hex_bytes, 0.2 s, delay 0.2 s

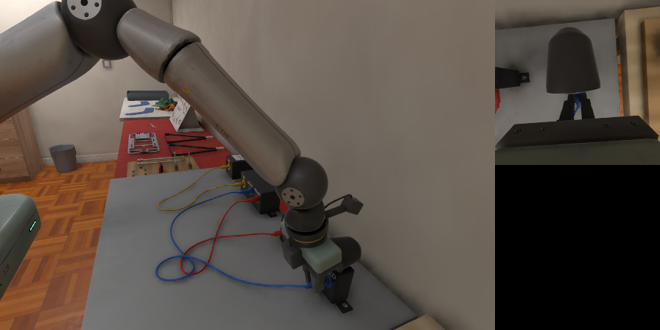R 142 375 360, 25 96 10, 38 0 -92, 11. Base. Camera 424, 2 37 93, 100 -4 0

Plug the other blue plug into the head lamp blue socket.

85A7FF812800800800FF9800800800
